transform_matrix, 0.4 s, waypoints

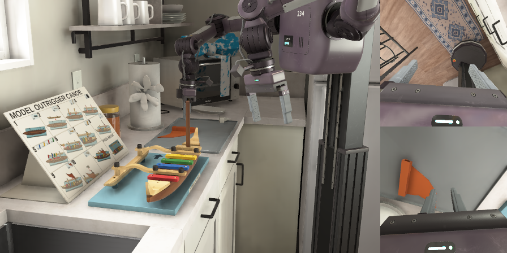R 434 -295 97, 6 0 -100, 16 99 1, 30. L 426 349 233, -18 12 -98, 19 -97 -16, 110. Base. Camera 997 1296 487, -33 -91 -25, -94 34 0
right matrix: -0.985 0.161 0.055 0.434 0.161 0.987 -0.002 -0.295 -0.055 0.007 -0.998 0.097; gripper: 0.030
left matrix: 0.964 0.193 -0.183 0.426 0.218 -0.968 0.122 0.349 -0.154 -0.157 -0.976 0.233; gripper: 0.110
base: 0.000 0.000 0.000

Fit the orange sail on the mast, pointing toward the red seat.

right matrix: -0.823 0.534 -0.193 0.403 0.519 0.845 0.125 -0.389 0.230 0.003 -0.973 0.069
left matrix: 0.964 0.193 -0.184 0.426 0.218 -0.968 0.122 0.348 -0.155 -0.157 -0.975 0.233
